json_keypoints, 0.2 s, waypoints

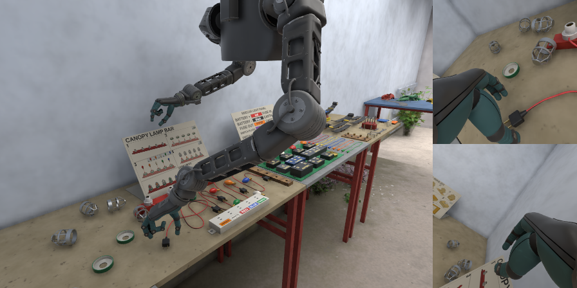R 318 -272 327, 57 10 -81, 80 15 58, 16, tips 15 25 125, 15 69 126, 7 44 74, -10 40 66. L 427 122 51, -1 -1 -100, -91 41 1, 69, tips 15 -5 124, 23 -88 126, 6 -89 125, -10 -40 66. Base. Camera 584 824 588, -43 -84 -32, -89 46 -2
{"right": {"points": [249.6, -284.2, 424.7, 303.8, -275.2, 316.5, 332.8, -269.7, 337.6], "thumb": [14.9, 24.9, 124.6], "index": [15.0, 68.7, 125.6], "middle": [6.7, 43.6, 73.9], "ring": [-10.0, 40.3, 66.2]}, "left": {"points": [428.0, 122.9, 170.7, 386.3, 140.4, 50.9, 467.7, 104.2, 50.5], "thumb": [15.0, -4.7, 124.2], "index": [23.2, -88.5, 125.6], "middle": [6.0, -89.0, 125.4], "ring": [-9.8, -40.4, 66.0]}, "base": [0.0, 0.0, 0.000]}

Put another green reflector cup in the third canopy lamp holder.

{"right": {"points": [250.5, -283.5, 425.0, 304.4, -275.1, 316.6, 333.4, -269.2, 337.5], "thumb": [14.9, 24.5, 124.3], "index": [15.0, 68.4, 125.1], "middle": [6.6, 43.6, 73.7], "ring": [-10.0, 40.3, 66.3]}, "left": {"points": [427.9, 123.1, 200.7, 383.3, 132.2, 80.9, 470.8, 112.4, 80.5], "thumb": [15.2, -4.2, 124.0], "index": [23.2, -88.7, 125.6], "middle": [6.8, -88.3, 125.4], "ring": [-9.8, -40.4, 66.1]}, "base": [0.0, 0.1, 0.000]}
